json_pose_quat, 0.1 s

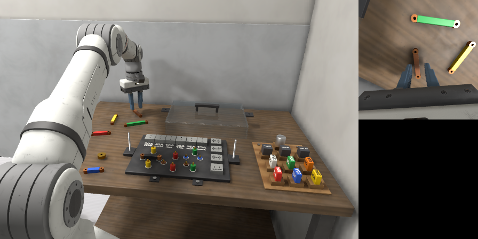R 716 315 39, 0 -1 -100, -87 50 0, 27. Base. Camera -94 -317 458, 80 42 -43, 47 -88 1
{"arm": {"position": [0.716, 0.315, 0.039], "rotation": [0.001, 0.502, -0.865, 0.003], "gripper": 0.027}, "base": [0.000, 0.000, 0.000]}

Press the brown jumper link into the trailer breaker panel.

{"arm": {"position": [0.719, 0.316, 0.035]}}
